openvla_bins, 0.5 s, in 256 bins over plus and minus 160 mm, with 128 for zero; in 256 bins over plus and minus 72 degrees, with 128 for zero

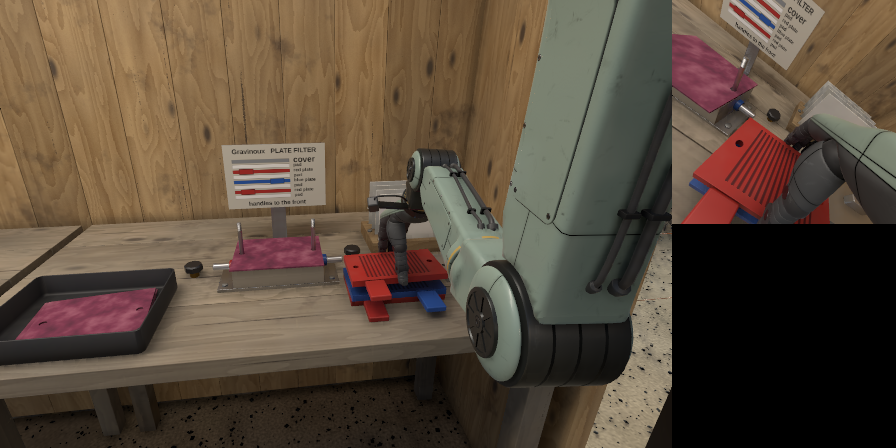R 125 82 802, 0 93 37, -13 -37 92, 115, tips 19 -12 148, 28 123 150, 5 122 150, -16 122 145. Base. Camera 1261, 0 -93 -37

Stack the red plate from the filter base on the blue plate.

129 140 133 129 127 130 223 128 128 128 128 128 128 128 128 128 128 128 128 128 128 128
